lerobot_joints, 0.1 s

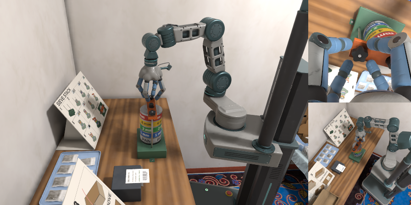R joints 62 -90 9 97 0 74 -52, 455 23 1055, 0 0 -100, 18 98 0, 43, tips 0 -31 157, 31 0 157, 0 31 157, -32 0 157. Torso joints 592. Base. Camera 264 956 1529, 16 -87 -47, -98 -19 2
{"j1.pos": 62.1, "j2.pos": -90.3, "j3.pos": 8.9, "j4.pos": 97.3, "j5.pos": -0.1, "j6.pos": 74.1, "j7.pos": -51.6, "grip.pos": 27, "thumb_x.pos": 0.0, "thumb_y.pos": -30.8, "thumb_z.pos": 157.1, "index_x.pos": 31.1, "index_y.pos": 0.0, "index_z.pos": 157.2, "middle_x.pos": 0.0, "middle_y.pos": 31.4, "middle_z.pos": 156.9, "ring_x.pos": -31.6, "ring_y.pos": 0.0, "ring_z.pos": 157.3, "t1.pos": 591.7, "forward.pos": 0.0, "left.pos": 0.0, "turn_left.pos": 0.0}

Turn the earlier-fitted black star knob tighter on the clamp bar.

{"j1.pos": 62.2, "j2.pos": -90.5, "j3.pos": 8.9, "j4.pos": 97.6, "j5.pos": 0.1, "j6.pos": 73.7, "j7.pos": -51.6, "grip.pos": 14, "thumb_x.pos": 0.0, "thumb_y.pos": -19.8, "thumb_z.pos": 157.1, "index_x.pos": 20.9, "index_y.pos": 0.0, "index_z.pos": 157.2, "middle_x.pos": 0.0, "middle_y.pos": 21.3, "middle_z.pos": 156.9, "ring_x.pos": -19.6, "ring_y.pos": 0.0, "ring_z.pos": 157.3, "t1.pos": 591.7, "forward.pos": 0.1, "left.pos": 0.0, "turn_left.pos": 0.0}
